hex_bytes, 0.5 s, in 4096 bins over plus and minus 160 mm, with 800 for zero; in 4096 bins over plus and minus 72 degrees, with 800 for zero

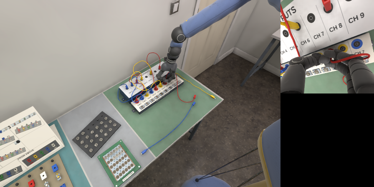R 142 856 783, -17 99 -4, 97 17 19, 0, tips 0 -4 153, 15 0 155, -15 2 157. Base. Camera 921, -3 79 62, 100 4 0

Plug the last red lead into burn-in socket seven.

7F4816881800800800FFF8008008008007FE810800800800800800800
